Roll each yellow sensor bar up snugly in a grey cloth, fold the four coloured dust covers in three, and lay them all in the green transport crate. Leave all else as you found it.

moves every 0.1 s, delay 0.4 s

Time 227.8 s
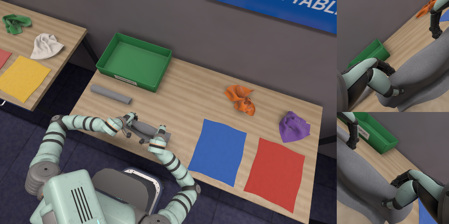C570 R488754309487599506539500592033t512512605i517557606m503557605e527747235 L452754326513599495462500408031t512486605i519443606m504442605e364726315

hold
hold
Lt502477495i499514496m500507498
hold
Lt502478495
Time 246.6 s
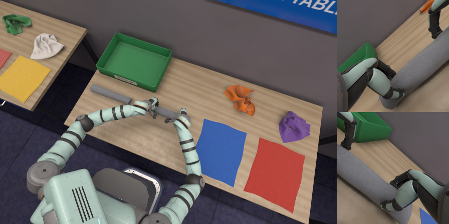C570 R518773338487599505539500592033t513507605i520552606m503551606e531740241 L481772354513599495461501408029t511493605i515453606m502450606e392728314

L500501499t501480498
Lt501479498i499512495m501507497
Lt501478498i499513496
Lt502477497i499514495m500507497
Lt502475497m500508497
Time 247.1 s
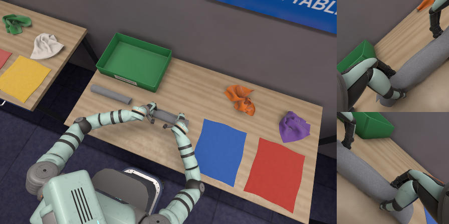C570 R516775334487599506539500592032t512506604i517551606m503551605e531742238 L479775350513599495461500408032t512495605i518451607m503450606e390730313

Lt502474497i498515494
Lt502473496i498515494
Lt502471496i499516494m500508497
hold
Lt502469495i499517493m501509496
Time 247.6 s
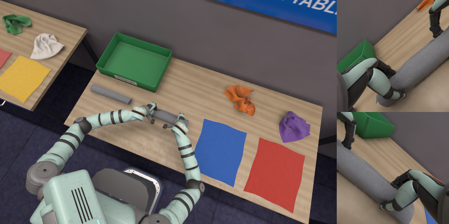C570 R516776334487599505539500592033t512506605i517551606m503551605e531742238 L479775349513599495461500408032t512495605i519451607m503450606e390730313

Lt502468495
Lt502467494i495518492m501509496
Lt502466494m500510496
hold
hold
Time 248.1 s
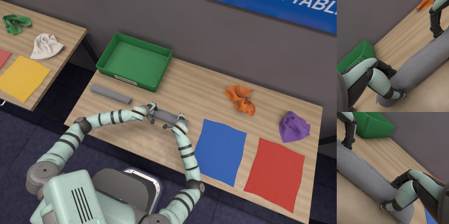C570 R516776334487599505539500592032t512506605i517551606m503550605e531742238 L479775350513599495461500408032t512495605i521452607m503451606e390730313

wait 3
Rt502527496i500488496m501496498 Lt502470495i495513494m500505497
Rt501517499i500502499m500506500 Lt501481498i497500498m500494499
Rt501507500i500514500m500515500 L499500499t501492500i498484500m500483500
Rt500503500i500516499m500512500 Lt501496500i500482499m500486499
Ri500514499m500515499 Li500483498m500484499
Rt500498500i500508499m500508500 Li499490498m500492499
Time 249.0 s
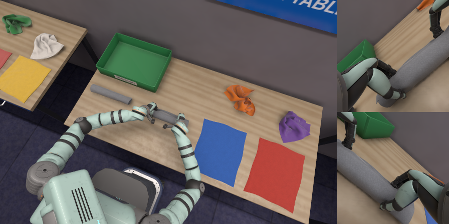C570 R516776334487599505539500592033t512507605i518553606m504552605e531742238 L479775349513599494461500408032t512494604i519450607m503449606e391730313

Ri500502500m500504500 Li499497499m500496500
hold
hold
Lm500501500
hold
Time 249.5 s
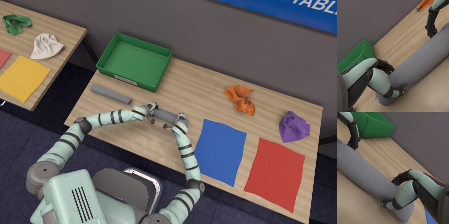C570 R516776334487599505539500592047t512510605i518570605m503569605e531742238 L479776349513599494461500408047t512490604i518430605m503430605e390730313

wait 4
R500495499500500499500 L499495499
R500491499500500498500 L499491499501500500500
R500488499500500498500 L499487499501500501500
R500486498499500498500 L498485499501500502500
R499484497 L497484499501500502500
R499484497499500500500 L497484498500500502500
R498485496496500501500 L497485496497500503500
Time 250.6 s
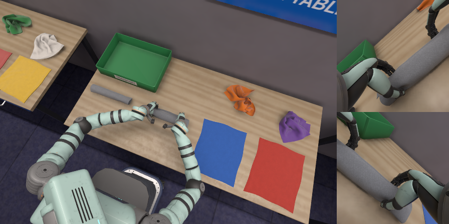C570 R516773334489599505539499592046t513510605i518569605m503569605e532741239 L479773349513599495461501408046t512490604i518431605m503431605e390729314

R497485495494500502500 L498486495494500503500
R498488495494500502500 L498488495494500502500
R498491496494500502500 L498491495494500502500
R498494497
hold
